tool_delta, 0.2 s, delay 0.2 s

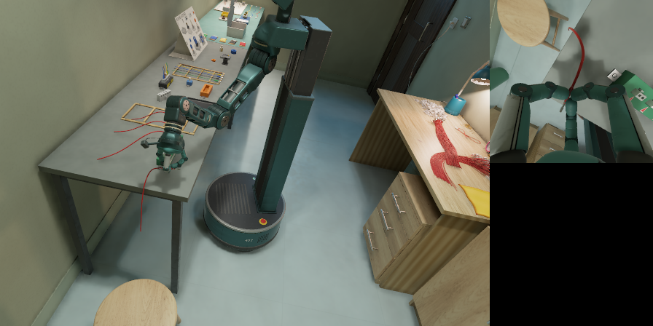R -162 749 838, -3 100 -9, 5 9 99, 5, tips 0 -13 136, 7 4 136, -11 6 135. Base. Camera 1620, 10 62 78, 99 -16 0

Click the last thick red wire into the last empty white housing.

R547520529489497509495t500503499i497496496m501500500 B500500500
